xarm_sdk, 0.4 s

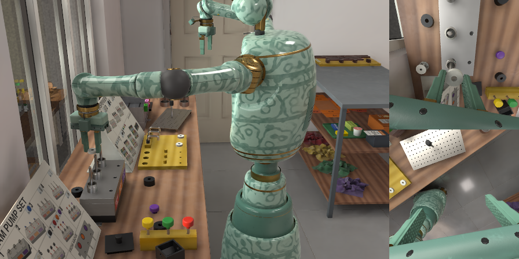R 404 -429 365, 0 0 -100, 0 -100 0, 110. L 486 534 223, 0 0 -100, -99 -14 0, 30. Base. Camera -251 1640 807, 30 -88 -37, -95 -33 0
right.set_servo_cartesian([403.8, -429.1, 364.9, 179.9, 0.0, 0.1])
right.set_gripper_position(850)
left.set_servo_cartesian([485.7, 534.3, 223.0, 179.8, -0.1, -82.2])
left.set_gripper_position(234)
base.move(0.0, 0.0, 0.0)

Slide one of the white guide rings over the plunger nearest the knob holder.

right.set_servo_cartesian([403.9, -429.2, 364.8, 179.9, 0.0, 0.1])
left.set_servo_cartesian([488.0, 557.7, 228.9, 179.7, 0.2, -81.1])
left.set_gripper_position(0)
base.move(0.1, 0.0, 0.0)
